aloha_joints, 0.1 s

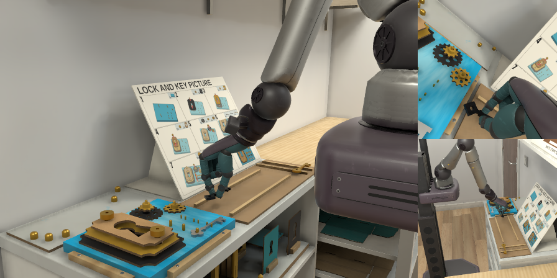R joints 51 50 26 127 -6 -24 -32, 441 -115 48, 0 0 -100, 100 0 0, 0, tips 15 40 124, 16 55 125, 7 46 63, -11 43 56, -22 42 50. Torso joints 791. Base. Camera 7 582 346, 53 -82 -22, -84 -55 0
[0.890, 0.871, 0.459, 2.214, -0.111, -0.422, -0.561, 0.00, 0.015, 0.040, 0.124, 0.016, 0.055, 0.125, 0.007, 0.046, 0.063, -0.011, 0.043, 0.056, -0.022, 0.042, 0.050, 0.791, 0.000, 0.000, 0.000]

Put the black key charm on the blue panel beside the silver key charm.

[0.640, 0.855, 0.445, 2.324, 0.125, -0.597, -0.566, 0.00, 0.016, 0.051, 0.120, 0.018, 0.043, 0.121, 0.007, 0.045, 0.063, -0.011, 0.043, 0.055, -0.022, 0.042, 0.050, 0.790, 0.000, 0.000, 0.000]
